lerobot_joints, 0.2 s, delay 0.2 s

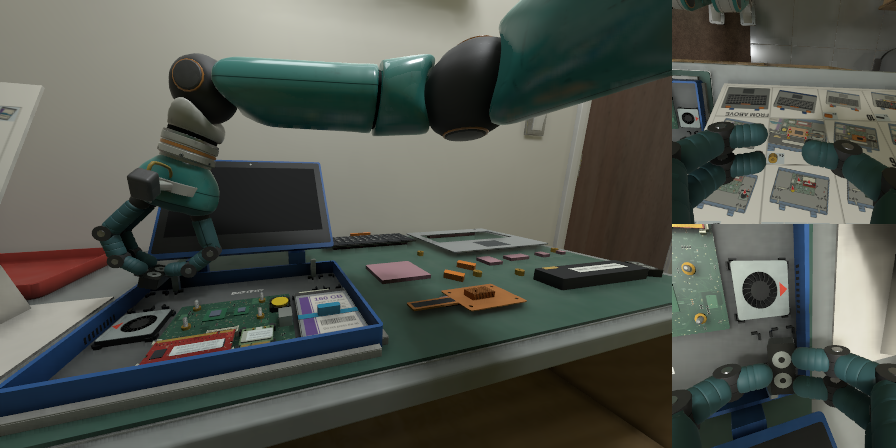R joints 108 27 -69 79 90 -75 -16, 507 130 51, -1 33 -94, 0 94 33, 14, tips 0 -17 130, 12 14 131, -12 14 131. L joints 108 104 -52 119 118 -107 -42, 371 342 248, 0 1 -100, 1 100 1, 24, tips 0 22 129, 12 -20 131, -12 -20 130. Torso joints 401. Base. Camera 188 -23 164, 95 -25 -18, -25 -97 0
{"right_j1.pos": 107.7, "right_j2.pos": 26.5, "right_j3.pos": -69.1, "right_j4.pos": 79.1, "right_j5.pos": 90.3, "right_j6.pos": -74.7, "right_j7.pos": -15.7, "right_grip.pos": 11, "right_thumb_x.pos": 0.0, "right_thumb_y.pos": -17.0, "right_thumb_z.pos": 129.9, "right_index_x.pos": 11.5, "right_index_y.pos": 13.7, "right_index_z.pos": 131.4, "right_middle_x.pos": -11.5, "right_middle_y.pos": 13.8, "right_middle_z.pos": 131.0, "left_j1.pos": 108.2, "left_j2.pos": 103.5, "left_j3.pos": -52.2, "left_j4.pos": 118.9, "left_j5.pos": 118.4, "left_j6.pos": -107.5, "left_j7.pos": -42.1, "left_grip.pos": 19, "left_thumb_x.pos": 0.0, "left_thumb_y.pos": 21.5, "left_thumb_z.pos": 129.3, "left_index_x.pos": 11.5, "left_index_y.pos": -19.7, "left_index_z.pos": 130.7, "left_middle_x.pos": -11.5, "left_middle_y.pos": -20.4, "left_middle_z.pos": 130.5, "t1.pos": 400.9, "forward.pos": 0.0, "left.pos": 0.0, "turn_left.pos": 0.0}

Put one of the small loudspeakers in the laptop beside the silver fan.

{"right_j1.pos": 107.5, "right_j2.pos": 24.4, "right_j3.pos": -69.5, "right_j4.pos": 76.6, "right_j5.pos": 89.3, "right_j6.pos": -73.7, "right_j7.pos": -16.2, "right_grip.pos": 0, "right_thumb_x.pos": 0.0, "right_thumb_y.pos": -10.6, "right_thumb_z.pos": 126.2, "right_index_x.pos": 11.5, "right_index_y.pos": 8.5, "right_index_z.pos": 128.7, "right_middle_x.pos": -11.5, "right_middle_y.pos": 8.7, "right_middle_z.pos": 128.3, "left_j1.pos": 108.2, "left_j2.pos": 103.6, "left_j3.pos": -52.1, "left_j4.pos": 118.9, "left_j5.pos": 118.4, "left_j6.pos": -107.4, "left_j7.pos": -42.2, "left_grip.pos": 19, "left_thumb_x.pos": 0.0, "left_thumb_y.pos": 22.1, "left_thumb_z.pos": 129.3, "left_index_x.pos": 11.5, "left_index_y.pos": -19.6, "left_index_z.pos": 130.8, "left_middle_x.pos": -11.5, "left_middle_y.pos": -20.3, "left_middle_z.pos": 130.5, "t1.pos": 400.9, "forward.pos": 0.0, "left.pos": 0.0, "turn_left.pos": 0.0}
